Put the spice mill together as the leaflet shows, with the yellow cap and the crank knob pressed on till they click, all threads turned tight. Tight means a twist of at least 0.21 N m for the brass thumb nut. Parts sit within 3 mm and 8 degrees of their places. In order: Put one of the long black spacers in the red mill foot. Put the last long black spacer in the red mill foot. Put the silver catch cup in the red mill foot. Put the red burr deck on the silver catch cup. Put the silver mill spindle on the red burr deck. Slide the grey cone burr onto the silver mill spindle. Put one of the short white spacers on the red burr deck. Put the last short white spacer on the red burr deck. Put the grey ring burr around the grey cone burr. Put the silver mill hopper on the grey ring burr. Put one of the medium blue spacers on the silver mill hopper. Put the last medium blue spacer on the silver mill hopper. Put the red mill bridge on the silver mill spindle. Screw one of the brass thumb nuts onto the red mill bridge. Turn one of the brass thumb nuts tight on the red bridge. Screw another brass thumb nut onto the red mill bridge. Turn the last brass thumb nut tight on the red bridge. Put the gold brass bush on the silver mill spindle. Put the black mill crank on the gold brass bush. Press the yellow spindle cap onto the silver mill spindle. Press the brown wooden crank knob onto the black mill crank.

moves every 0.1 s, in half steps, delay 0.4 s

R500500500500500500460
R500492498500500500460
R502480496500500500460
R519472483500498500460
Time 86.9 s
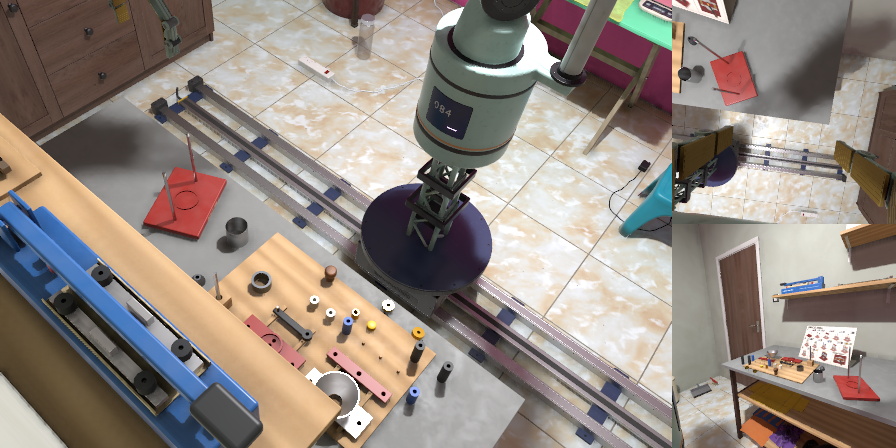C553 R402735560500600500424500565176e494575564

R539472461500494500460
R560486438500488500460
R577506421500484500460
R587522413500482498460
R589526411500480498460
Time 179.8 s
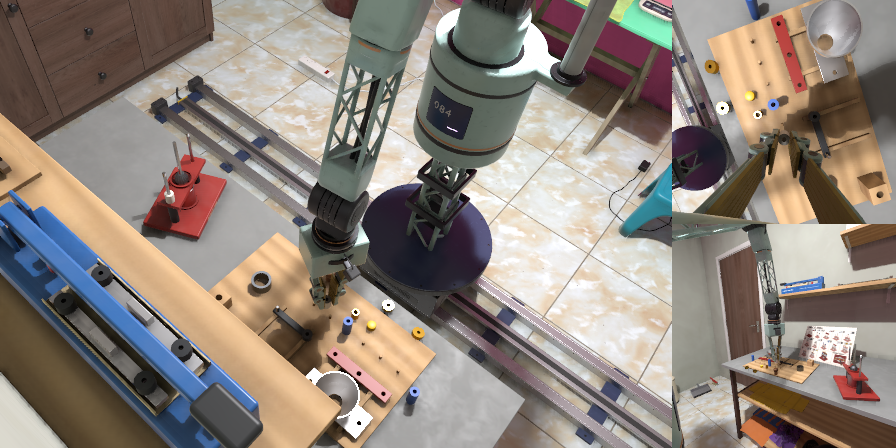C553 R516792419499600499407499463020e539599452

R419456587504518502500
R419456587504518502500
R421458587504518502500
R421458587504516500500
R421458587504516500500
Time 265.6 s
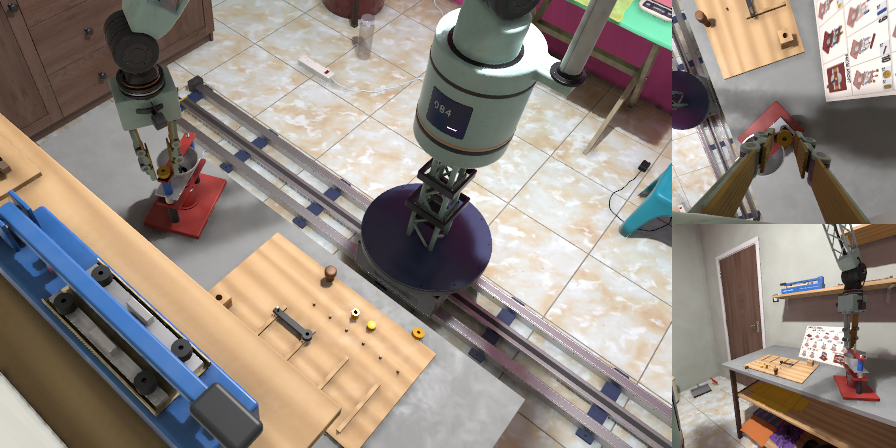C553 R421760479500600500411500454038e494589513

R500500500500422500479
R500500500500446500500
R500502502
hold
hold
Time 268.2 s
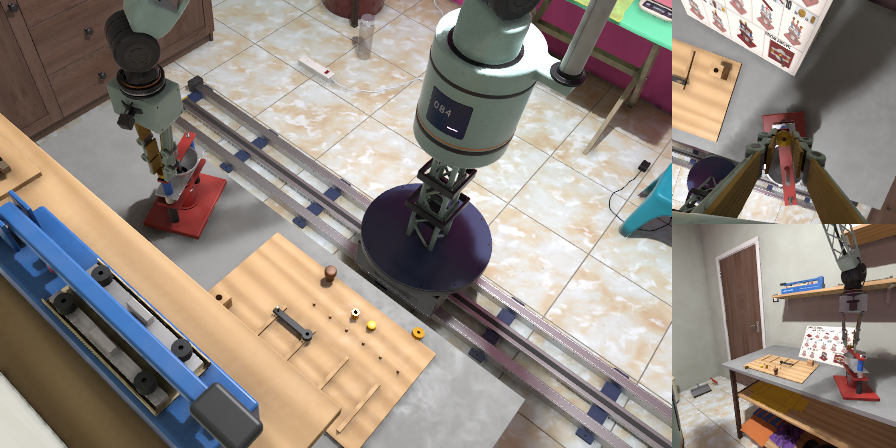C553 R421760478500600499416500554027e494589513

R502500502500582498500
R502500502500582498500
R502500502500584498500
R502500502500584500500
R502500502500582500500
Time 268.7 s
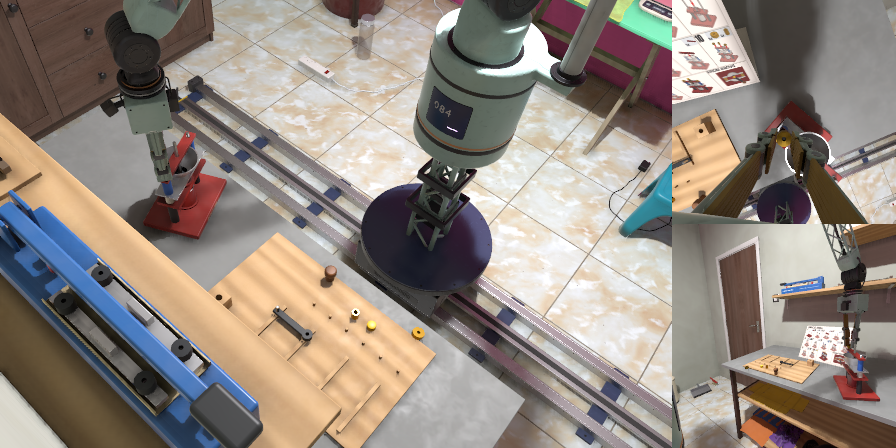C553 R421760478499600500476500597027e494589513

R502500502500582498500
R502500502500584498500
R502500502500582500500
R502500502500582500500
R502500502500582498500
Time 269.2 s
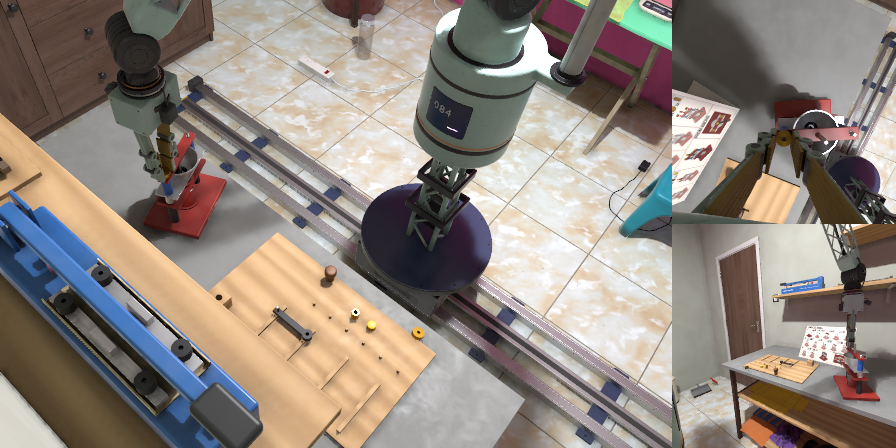C553 R421760478499600500549500587027e494589513

R502500502500584498500
R502500502500584500500
R502500502500582500500
R502500502500582500500
R502500502500582500500
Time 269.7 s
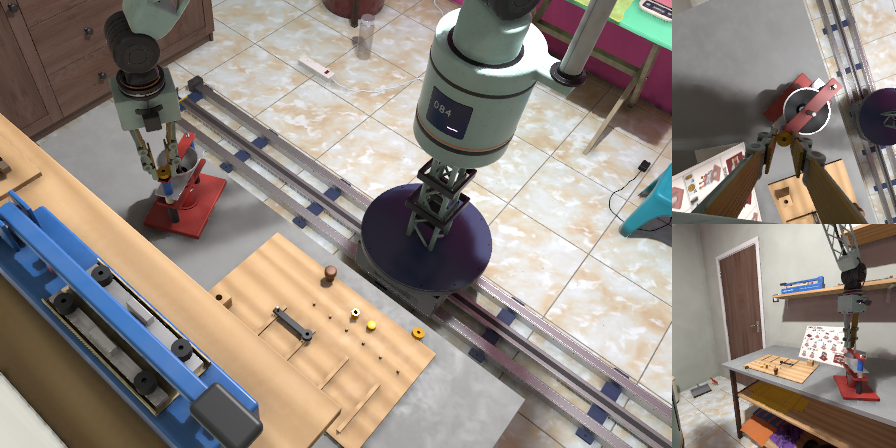C553 R421760479500600500596500529027e494589513

R502500502500582498500
R500500502500584498511
R502500502500562500500
R502500502500528500500
hold
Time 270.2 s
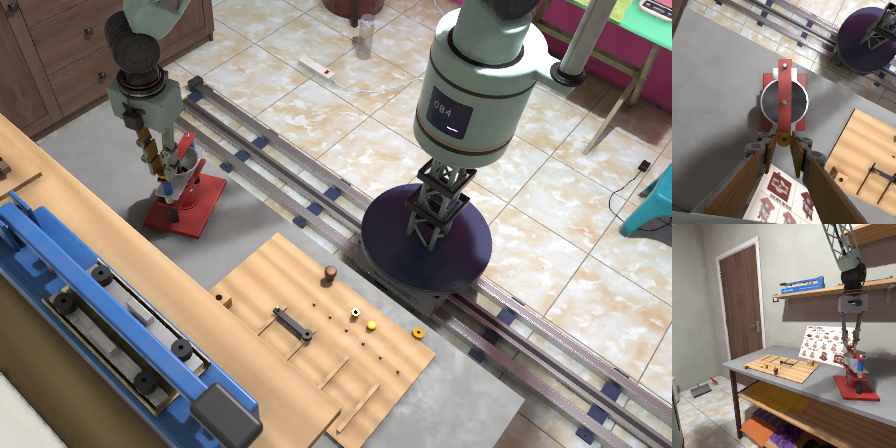C553 R421760479500600500590500456027e494589513

R498500500
R500500500500480500500
R500500500500448500500
R500500500500426500500
R500500500500420500500
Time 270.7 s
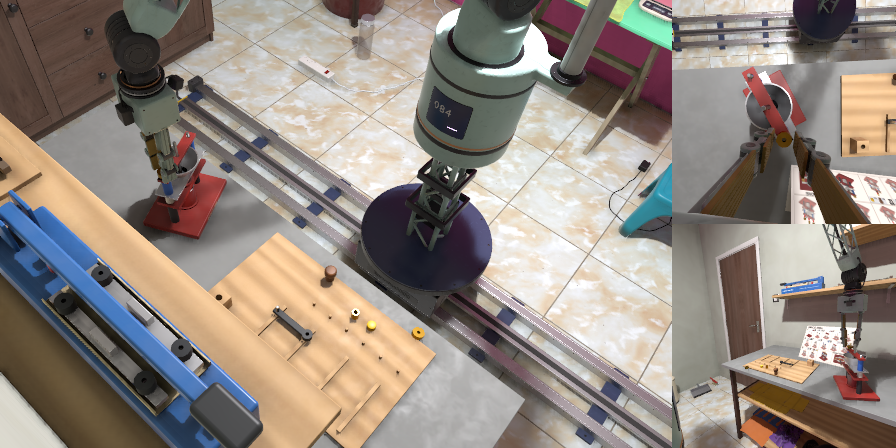C553 R421760479500600500563500422038e494589513

R500500500500420500500
R500500500500418500500
R500500500500420500500
R500500500500420500500
R500500500500420500500
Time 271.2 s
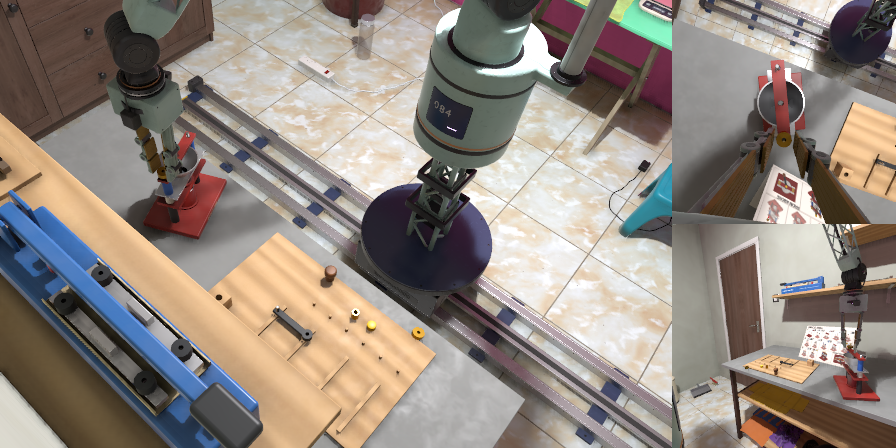C553 R421760479500600500592500460038e494589513

R500500500500420500500
R500500500500420500500
R500500500500420500500
R500500500500420500500
R500500500500422500500
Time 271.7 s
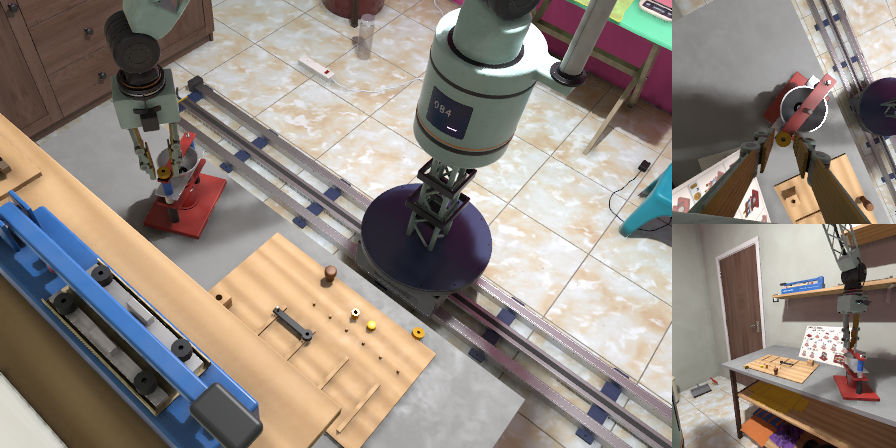C553 R421760479500600500594500534038e494589513

R500500500500420500500
R500500500500420500500
R500500500500420500500
R500500500500420500500
R500500500500420500500
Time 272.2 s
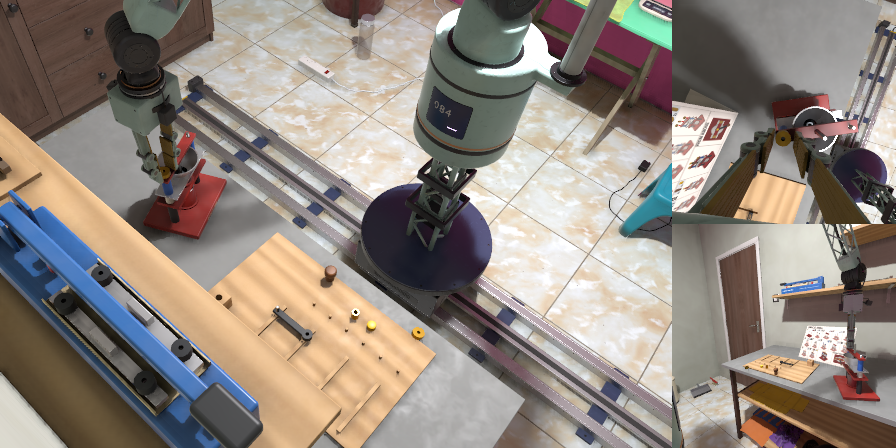C553 R421760479500600500545500589038e494589513

R500500500500420500500
R500500500500420500500
R500500500500420500500
R500500500500420500500
R500500500500420500500
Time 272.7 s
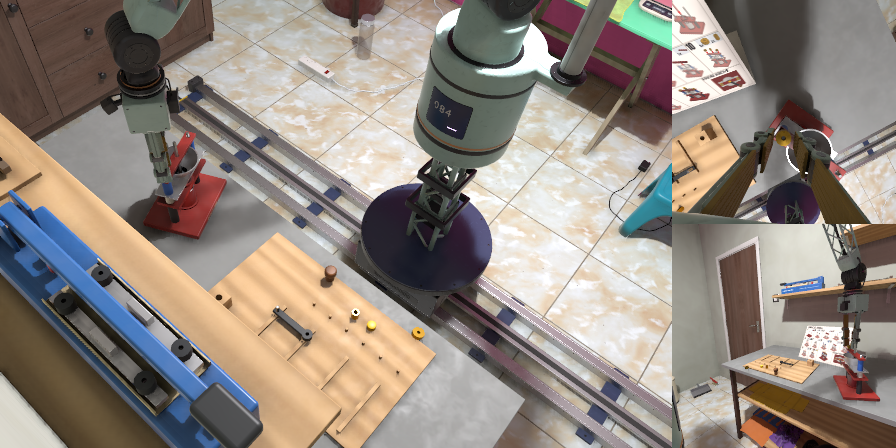C553 R421760479500600500471500596038e494589513

R500500500500422500500
R500500500500420500500
R500500500500420500500
R500500500500420500500
R500500500500420500500
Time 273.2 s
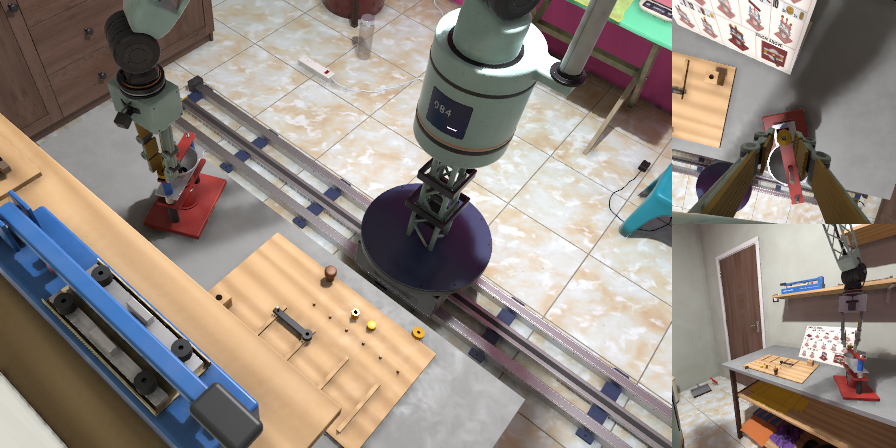C553 R421760479500600500413500550038e494589513

R500500500500420500500
R500500500500422500500
R500500500500420500500
R500500500500420500500
R500500500500420500500
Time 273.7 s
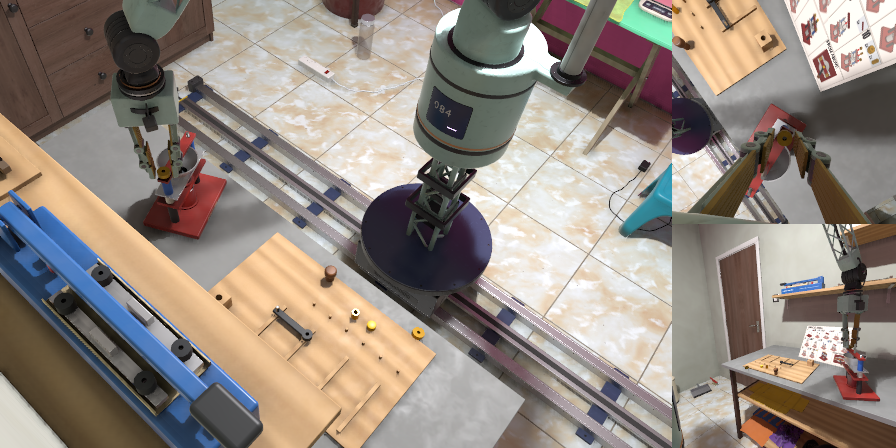C553 R421760479500600500403500477038e494589513

R500500500500420500500
R500500500500420500500
R500500500500432500500
R500500500500462500500
R500500502500488500500
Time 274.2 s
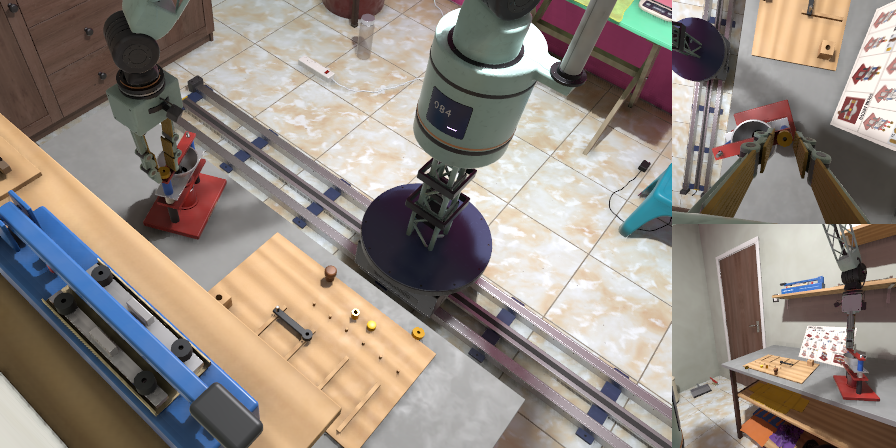C553 R421760479500600500445500417038e494589513

hold
R500500500500500500479
hold
hold
hold
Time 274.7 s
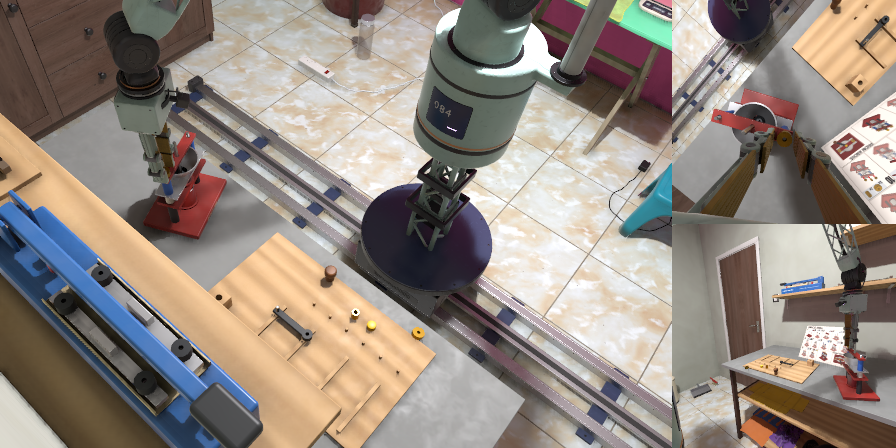C553 R421760479500600500490500401038e494589513

R500502500
hold
hold
hold
hold
hold
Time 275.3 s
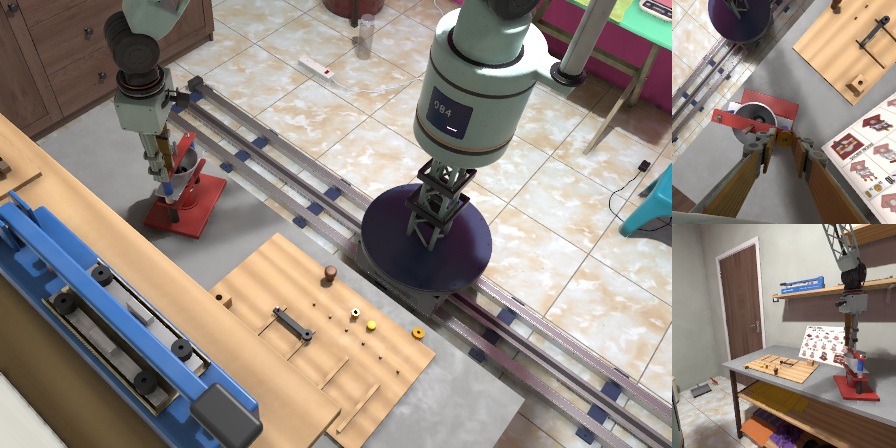C553 R421760478500600500490500401028e494589513

R500500502500534500500
R500500502500568500500
R500500502500582500500
R500500504500582500500
R500500504500582500500
R500500504500582500500
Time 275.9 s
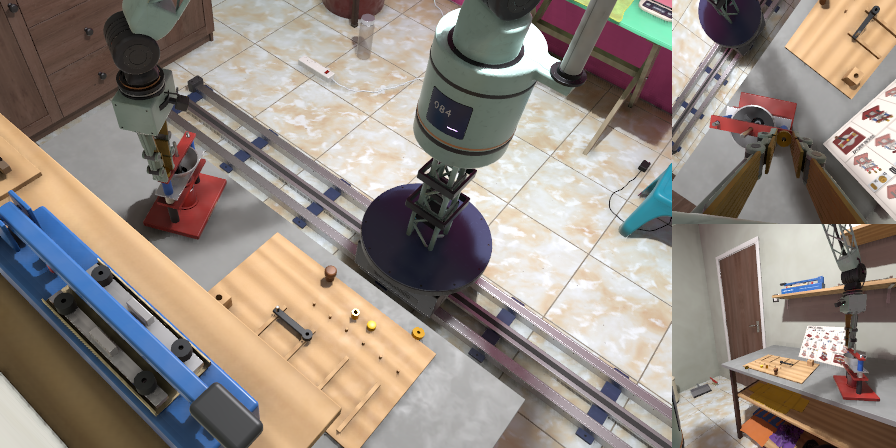C553 R421760478500600500473500404027e494589513

R500500502500580500500
R502500504500582500500
R502500504500582500500
R502500504500582500500
R502500504502580500500
